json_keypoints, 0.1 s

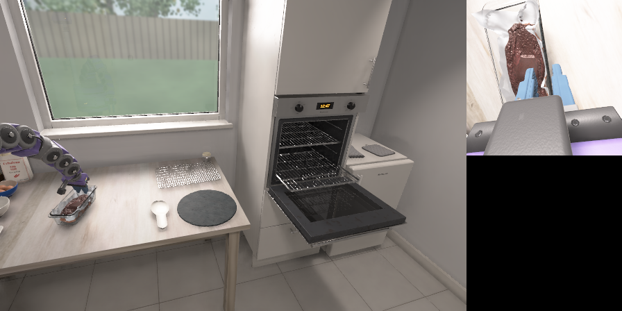R 654 -335 906, 45 -7 -89, -35 -93 -10, 24. Base. Camera -621 -584 1649, 83 -36 -43, -38 -92 4
{"arm": {"points": [600.4, -326.3, 1012.5, 661.8, -314.4, 907.8, 646.4, -355.4, 903.4]}, "base": [0.0, 0.0, 0.000]}

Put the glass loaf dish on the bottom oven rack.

{"arm": {"points": [615.1, -332.5, 983.2, 677.9, -320.8, 879.3, 662.6, -361.8, 874.8]}, "base": [0.1, 0.0, 0.000]}
